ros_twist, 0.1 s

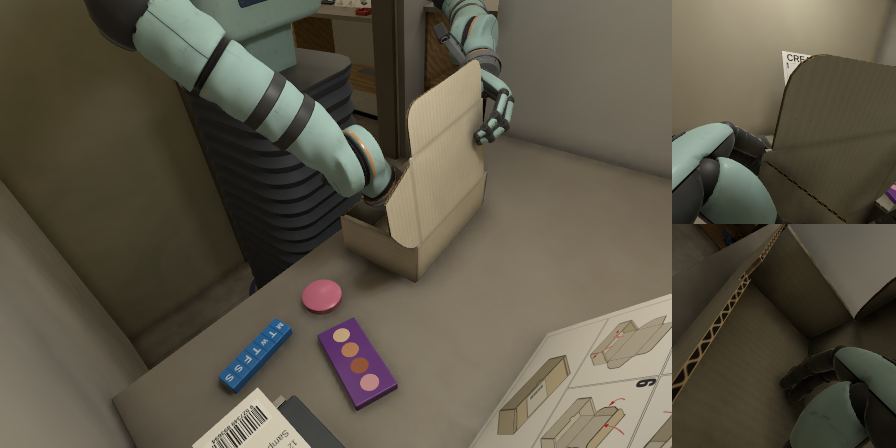R 515 -168 854, 14 -4 -99, 29 96 1, 67, tips 13 -1 104, 18 80 105, 4 77 105. L 539 -63 998, -4 -83 -56, -98 13 -12, 35, tips 12 -10 105, 17 -58 105, 3 -57 106. Base. Camera 775 -571 1286, -57 52 -63, 74 66 -12

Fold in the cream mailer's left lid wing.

right_twist: {linear: {x: 0.000, y: 0.000, z: 0.000}, angular: {x: 0.00, y: 0.00, z: 0.00}}
right_gripper: {position: 0.051}
right_thumb: {thumb_x: 0.000, thumb_y: 0.000, thumb_z: 0.000}
right_index: {index_x: -0.007, index_y: -0.009, index_z: 0.010}
right_middle: {middle_x: 0.000, middle_y: 0.000, middle_z: 0.000}
left_twist: {linear: {x: 0.003, y: -0.016, z: 0.009}, angular: {x: 0.02, y: 0.12, z: 0.07}}
left_gripper: {position: 0.029}
left_thumb: {thumb_x: 0.000, thumb_y: 0.000, thumb_z: 0.000}
left_index: {index_x: 0.010, index_y: 0.017, index_z: 0.000}
left_middle: {middle_x: 0.000, middle_y: 0.020, middle_z: 0.000}
cmd_vel: {linear: {x: 0.000, y: 0.000}, angular: {z: 0.00}}
